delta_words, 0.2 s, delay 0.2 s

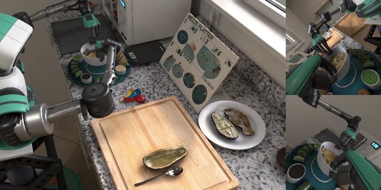R -203 860 1201, -11 97 23, -37 -26 89, 0, tips 15 43 123, 23 57 125, 6 57 125, -10 44 55, -22 42 50. L -267 856 1352, 11 96 -24, -37 27 89, 0, tips 15 -46 122, 23 -60 124, 5 -58 125, -10 -43 56, -22 -42 51. Base. Camera 973, 0 67 74, 100 0 0

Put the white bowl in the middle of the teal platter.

R down 15 near 1 tipaway 0t502520491i498489495m499489494r500500500l500500500 L left 1 down 15 tipaway 0t502484493i499510496m500511495r500501500l500500500 B500500500
